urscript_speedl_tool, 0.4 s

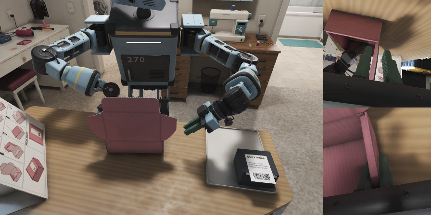R -217 643 642, -2 80 -60, -100 -1 2, 9. L 101 534 585, -73 68 3, -6 -2 -100, 20. Base. Camera 669, 0 59 80, 100 -1 0

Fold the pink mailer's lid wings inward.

speedl(in_tool([0.000, 0.000, 0.000, 0.00, 0.00, 0.00]), a=5) # right
rq_move(255) # right
speedl(in_tool([-0.020, 0.100, 0.026, 0.05, -0.09, 0.00]), a=5) # left
rq_move(208) # left
set_base([0.000, 0.000, 0.000])
